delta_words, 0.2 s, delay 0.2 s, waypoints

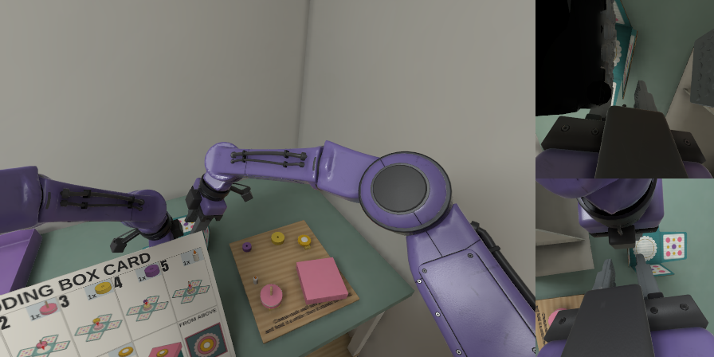R -186 467 420, -48 87 -4, -44 -21 87, 34. L -254 560 417, 4 97 24, 35 21 -91, 34. Base. Camera 641, 0 61 80, 100 0 0

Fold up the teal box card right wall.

R left 1 tipaway 0 L right 0 tipaway 0 B501500500
